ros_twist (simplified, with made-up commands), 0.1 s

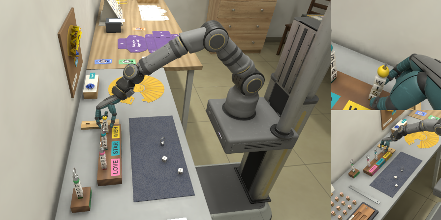R 636 100 61, 3 47 -88, 100 -8 0, 17, tips 12 19 105, 13 59 106, 5 38 56. Camera 546 812 665, -15 -78 -60, -99 15 5

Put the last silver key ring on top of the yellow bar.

twist: {linear: {x: -0.073, y: -0.060, z: 0.030}, angular: {x: 0.00, y: 0.00, z: 0.39}}
gripper: {position: 0.026}
thumb: {thumb_x: 0.000, thumb_y: 0.000, thumb_z: 0.000}
index: {index_x: 0.000, index_y: 0.000, index_z: 0.000}
middle: {middle_x: 0.000, middle_y: 0.000, middle_z: 0.000}
